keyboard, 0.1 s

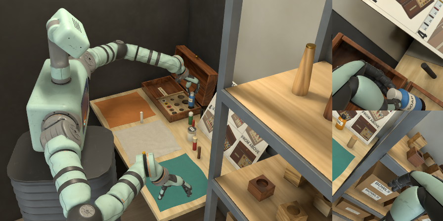R 33 1016 894, 0 100 0, 97 0 23, 81, tips 13 -10 103, 18 89 104, 3 90 105. L 144 1090 1659, 0 100 0, -98 0 -20, 13, tips 12 -23 104, 18 -50 105, 3 -48 105. Base. Camera 1218, 0 59 81, 100 0 0

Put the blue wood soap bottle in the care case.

L> f2 w1 x13
